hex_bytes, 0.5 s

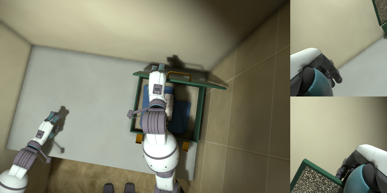R 46 889 230, 7 87 49, 14 -49 86, 26, tips 21 34 153, 30 81 155, 6 82 154. L -504 1187 36, 13 91 41, -27 42 -86, 46, tips 21 -25 153, 30 -90 154, 6 -91 155. Base. Camera 1330, 0 99 15, 100 0 0

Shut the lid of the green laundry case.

8007CE7F17F1803800C817FD80380E8008008008008008008008008008008008009E6800800800800800800800800800800800800
